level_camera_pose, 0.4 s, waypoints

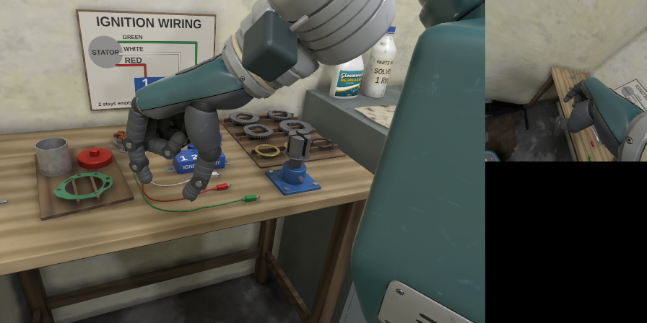R -64 189 296, -14 99 2, -95 -14 28, 22, tips 15 20 124, 16 70 125, 6 43 74, -10 40 66, -21 39 59. Base. Camera 427, 4 48 88, 100 -8 0
R484547324486599502405486528022t500500500i500500500m500500500r500500500l500500500 B500500500

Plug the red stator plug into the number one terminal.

R485556347491599509412488545000t501519496i502479495m500500498r500500497l500500498
